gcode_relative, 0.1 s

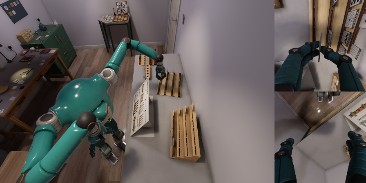R 352 -119 366, 0 0 -100, 0 100 0, 126, tips 0 -75 146, 12 74 147, -12 74 147. L 238 661 134, 11 5 -99, 90 41 12, 0, tips 0 6 144, 12 -7 146, -12 -7 146. Base. Camera 686 -172 1041, -45 48 -76, 79 61 -8

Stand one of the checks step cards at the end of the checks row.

T2 G91 G1 X15.2 Y-18.1 Z2.5 A0.0 B-0.5 C-0.1 S0.0
